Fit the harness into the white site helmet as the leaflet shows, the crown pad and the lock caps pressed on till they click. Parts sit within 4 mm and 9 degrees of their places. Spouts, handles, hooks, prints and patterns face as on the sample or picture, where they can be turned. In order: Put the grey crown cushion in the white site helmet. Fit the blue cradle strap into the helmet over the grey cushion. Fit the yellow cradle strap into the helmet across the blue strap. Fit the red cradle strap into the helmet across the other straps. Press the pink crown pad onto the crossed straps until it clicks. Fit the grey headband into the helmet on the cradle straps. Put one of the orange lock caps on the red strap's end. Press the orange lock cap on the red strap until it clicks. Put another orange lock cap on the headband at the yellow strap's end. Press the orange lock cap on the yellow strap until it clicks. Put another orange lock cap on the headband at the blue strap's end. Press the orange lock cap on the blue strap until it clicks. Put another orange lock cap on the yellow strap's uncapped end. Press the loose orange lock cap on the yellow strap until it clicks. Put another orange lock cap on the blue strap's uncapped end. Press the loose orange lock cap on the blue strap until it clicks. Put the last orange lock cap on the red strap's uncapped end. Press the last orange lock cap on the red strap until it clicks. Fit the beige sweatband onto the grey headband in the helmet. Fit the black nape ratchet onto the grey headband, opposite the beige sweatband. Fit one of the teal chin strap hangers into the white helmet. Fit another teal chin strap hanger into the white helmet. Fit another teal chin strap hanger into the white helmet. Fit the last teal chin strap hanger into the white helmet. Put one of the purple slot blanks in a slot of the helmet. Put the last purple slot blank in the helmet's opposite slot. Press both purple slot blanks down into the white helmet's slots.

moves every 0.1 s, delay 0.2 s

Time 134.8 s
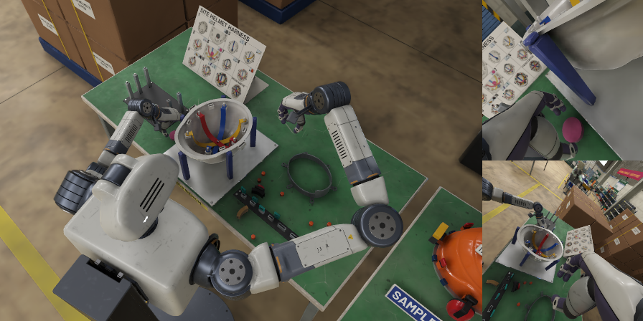C555 R534721442500600500444500583033t515523624i523570625m507571625r490540566l479539559e573704352 L427824518500600501415501448060t515491624i524416625m506415625r490460566l479461560e376782432

hold
L500501500
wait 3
L499505498499500501500t500495500i500506500m500505500
L498510496
L499513496t500495500i500506500m500505500
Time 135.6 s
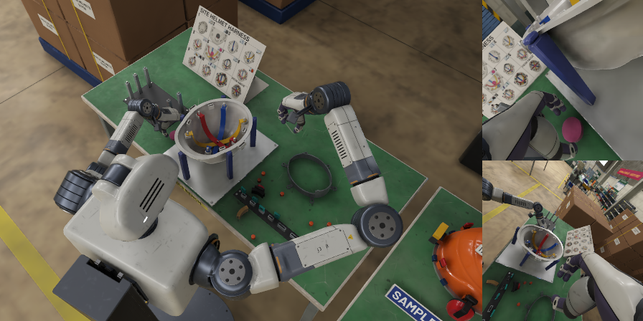C555 R534721442500600500443500583033t515523624i523570625m507571625r490540566l479539559e573704352 L427824518500600501415500448060t515491624i524416625m506416625r490460566l479461560e376782432

L500512498500501500500t499496500i500505500m500505500
L500508500t499496500i500505500m500505500
Lt500496500i500504500m500505500
Lt500501500i500504500m500505500
Lt500497499i499500500m500501499
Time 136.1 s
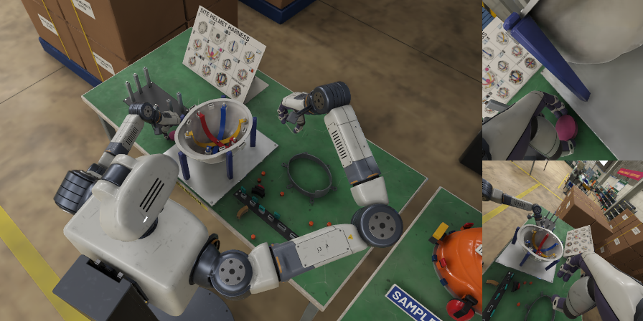C555 R534721442500600500443500583033t515523624i523570625m507571625r490540566l479539559e573704352 L426829517499600500414499448045t515484624i524425625m506424625r490460566l479461560e376783431

Lt501491499i499502500m500503499r500500498l500500498
Lt501484498i499504500m500504499r500500497
Lt501485498i500506499m500506498l501500497
Lt500485498i500508499m500508498r500500497
Lm500509498r500500497l501499498
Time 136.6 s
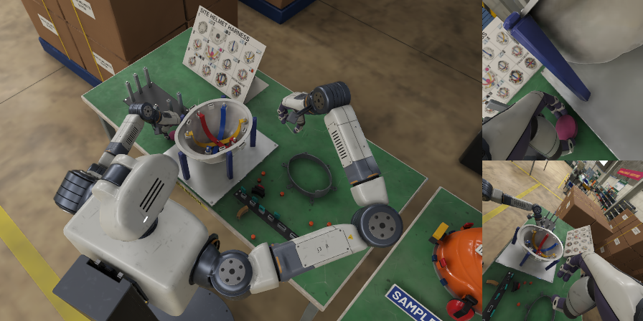C555 R534721442500600500443500583033t515523624i523570625m507571625r490540566l479539559e573704352 L426829517499600500414499448042t515482624i524425626m506424625r491460564l479461558e376782431

L500494500500499500500l500500498
L500483500500498500500r499500497l500500498
L500468500500495500500
L500454500500492500500t501485497r500499497l500499498
L500445500500490499500
